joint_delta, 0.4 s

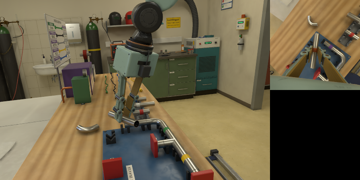R joints 11 33 105 -11 25 59, 845 -181 118, 27 -14 -95, -84 -52 -17, 25. Torso joints 59. Base. Camera 879 448 394, -13 -95 -29, -99 15 -6

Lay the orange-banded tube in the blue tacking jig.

R443524457386560805475 B500500500
